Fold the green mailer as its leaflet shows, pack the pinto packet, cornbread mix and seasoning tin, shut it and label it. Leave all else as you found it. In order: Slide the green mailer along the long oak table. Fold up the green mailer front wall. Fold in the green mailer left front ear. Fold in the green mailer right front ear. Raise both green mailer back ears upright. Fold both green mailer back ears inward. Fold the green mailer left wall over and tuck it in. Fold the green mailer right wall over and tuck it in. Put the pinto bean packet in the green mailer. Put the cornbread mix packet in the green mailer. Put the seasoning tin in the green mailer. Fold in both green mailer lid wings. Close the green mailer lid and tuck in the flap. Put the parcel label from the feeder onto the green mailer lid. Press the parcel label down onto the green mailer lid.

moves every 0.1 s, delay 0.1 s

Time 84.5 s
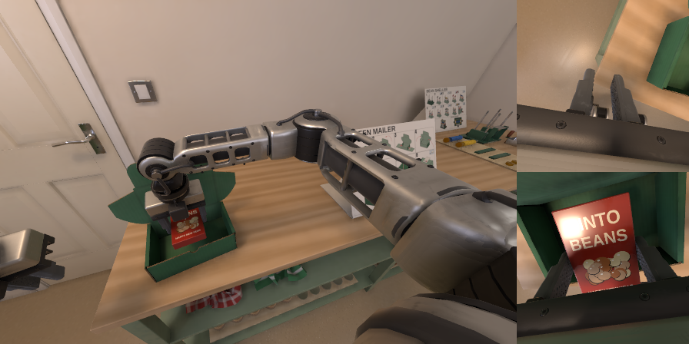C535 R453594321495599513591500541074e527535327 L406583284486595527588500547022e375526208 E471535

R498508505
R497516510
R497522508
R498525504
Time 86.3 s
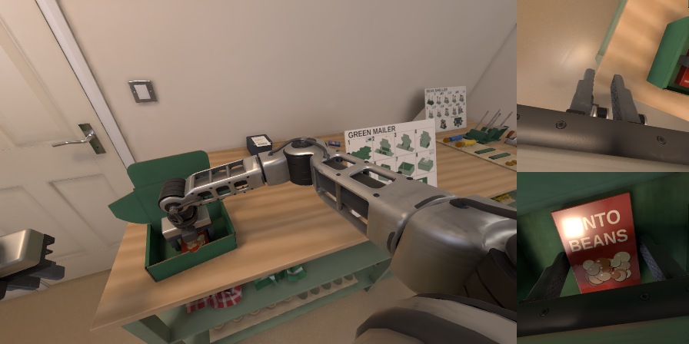C535 R452619325495599513591500541087e525548325 L406583284486595527588500547022e375526208 E471535

R501479498
R501467497
R502460496e505477504
R504456492e507474504
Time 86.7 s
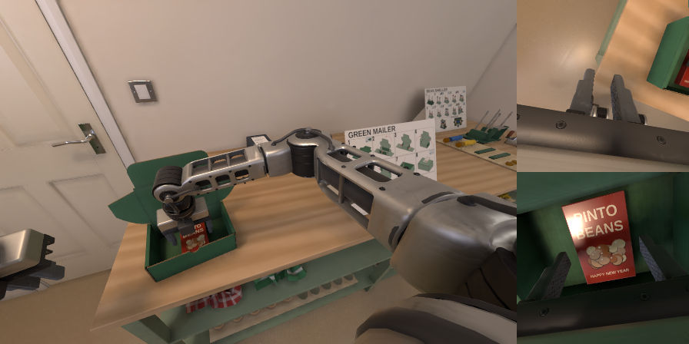C535 R453606323494599513591500541087e527540326 L406583284486595527588500547022e375526208 E471535

R507457486
R511462478
R514469472
R512477475
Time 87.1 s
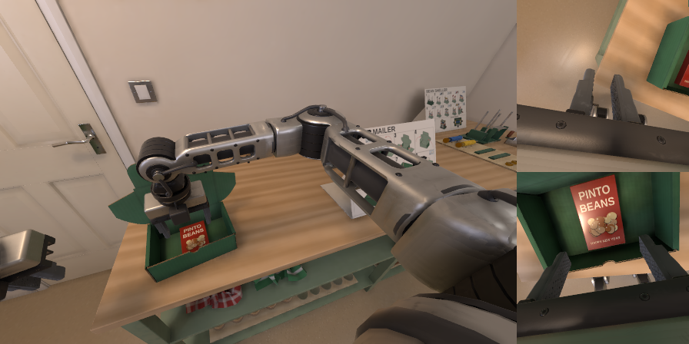C535 R457589314494599513591500541087e530531327 L406584284486595527588500547022e375526208 E471535

R509484482
R505492491
hold
hold
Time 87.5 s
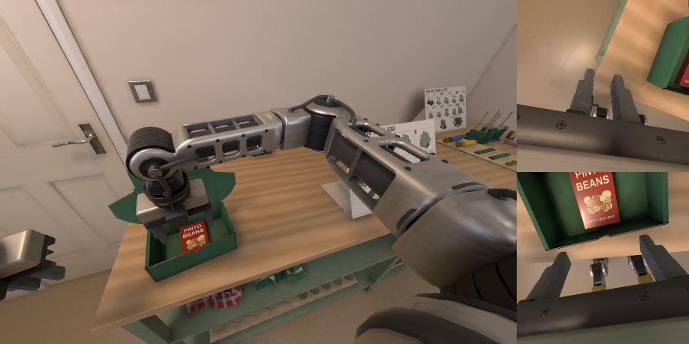C535 R460585309495599513591500541087e530529328 L406583284486595527588500547022e375526208 E471535

hold
B500500503
B500500508
B500500515
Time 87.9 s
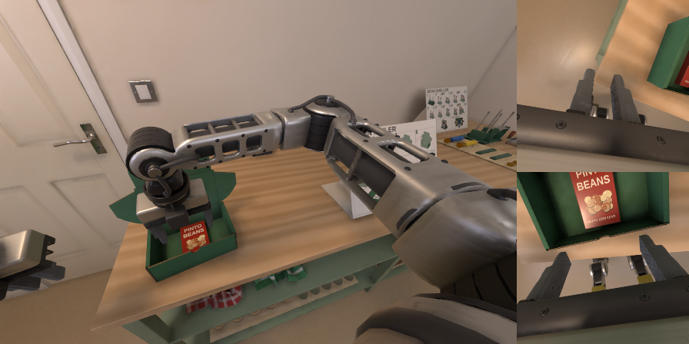C535 R460585309495599513591500541087e530529327 L406583284486595527588500547022e375526208 E471535

B500500521
B500500526
R499500500500499500500 B500500532
L499500499 B500500538
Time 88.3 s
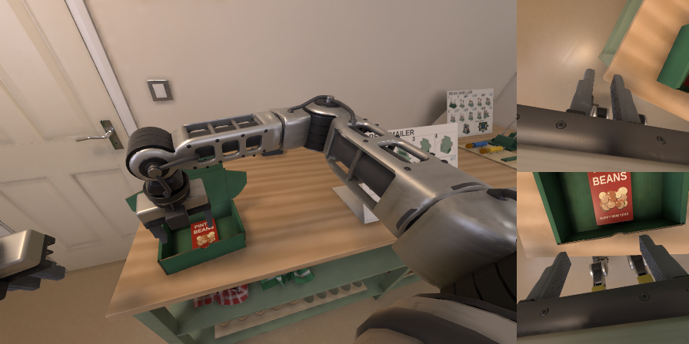C535 R460585309495599512591500542087e530529327 L406583284486595527588500547022e375526208 E471535

B500500543
B500500547
B500500552
R500500499 B500500557
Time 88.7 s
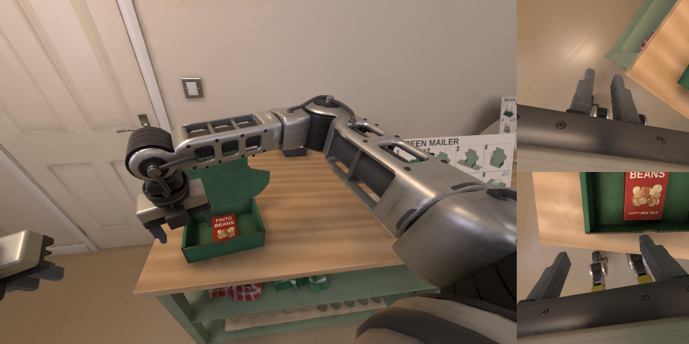C535 R460585309495599512591500542087e530529327 L406583284486595527588500547022e375526208 E471535

B500500562
B500500566
B500500569
B500500572
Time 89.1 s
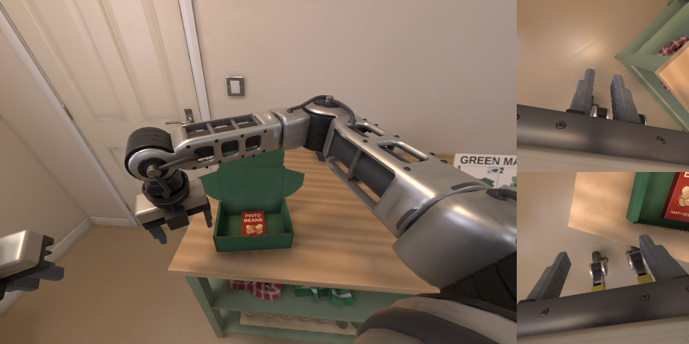C535 R460585309495599512591500542087e533529327 L406583284486595527588500547022e375526212 E471535

L500500499 B500500575
B500500577
B500500579
B500500581
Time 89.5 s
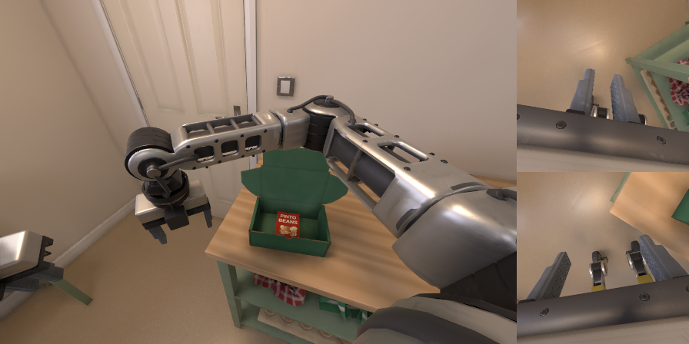C535 R460585309495599512591500542087e530529327 L406583284486595527588500547022e375526208 E471535

B500500583
B500500583
B500500583
B500500584
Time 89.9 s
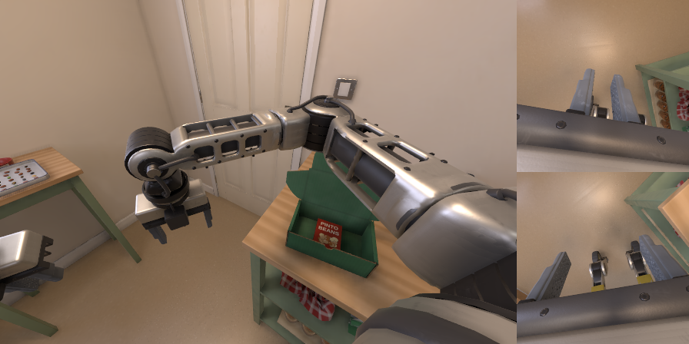C535 R460585309495599512591500542087e534529327 L406583284486595527588500547022e375526212 E471535

B500500583
B500500582
B500500581
B500500579
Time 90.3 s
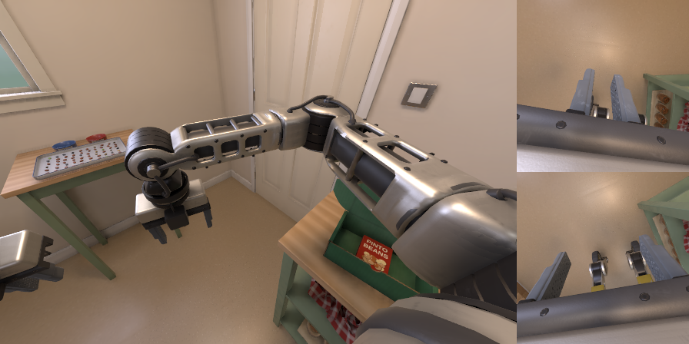C535 R460585309495599512591500542087e530529327 L406583284486595527588499547022e375526208 E471535

B500500576
B500500574
B500500571
B500500568
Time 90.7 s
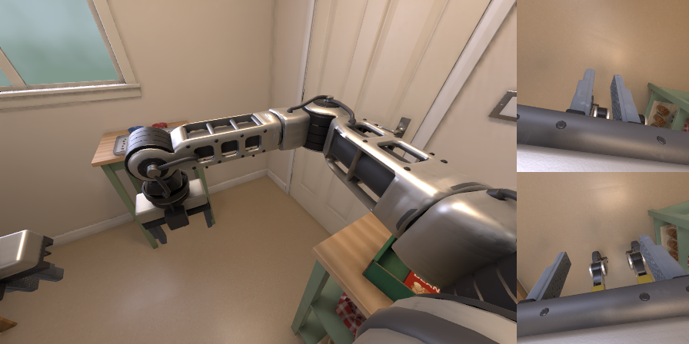C535 R460585309495599512591500542087e530529327 L406583284486595527588499547022e375526208 E471535

B500500564
B500500560
B500500555
L500500501 B500500551
